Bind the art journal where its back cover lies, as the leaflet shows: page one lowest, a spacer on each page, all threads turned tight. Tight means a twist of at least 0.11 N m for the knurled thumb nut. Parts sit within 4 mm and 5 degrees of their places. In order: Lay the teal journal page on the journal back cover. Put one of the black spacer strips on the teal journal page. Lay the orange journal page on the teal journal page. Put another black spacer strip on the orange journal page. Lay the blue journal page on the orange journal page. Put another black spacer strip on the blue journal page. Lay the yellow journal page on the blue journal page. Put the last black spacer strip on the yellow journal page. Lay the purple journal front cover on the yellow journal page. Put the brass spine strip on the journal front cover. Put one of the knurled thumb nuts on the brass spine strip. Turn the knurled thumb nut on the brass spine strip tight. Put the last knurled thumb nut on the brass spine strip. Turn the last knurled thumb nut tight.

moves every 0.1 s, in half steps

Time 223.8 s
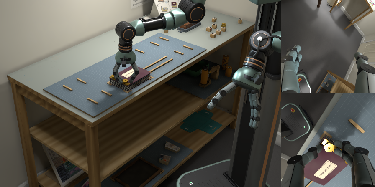C532 R485740654500600500400500490029t500477646i512523646m488522646e557669686 L572685509463577449409460506126t500575645i512426647m488426647e666616516

R499498504500382500500
R499500504500384500500
R499498504500382500500
R499498504500382500500
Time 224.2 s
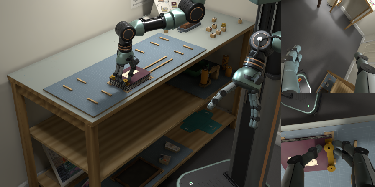C532 R485740654500600500439500421029t500477646i512523647m488522646e557669686 L572685509463577449409460506126t500575645i512426647m488426647e666616516

R499498504500380500500
R498500502500382500500
R498500502500382500500
R500498502498382500500
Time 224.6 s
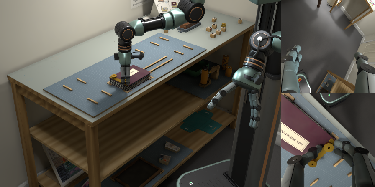C532 R484740654500600500507500400029t500477646i512523647m488522646e556669686 L572685509463577449409460506126t500575645i512426647m488426647e666616516

R500498502498382500500
R500498502500382500500
R500500500500382502500
R500500498500384502500
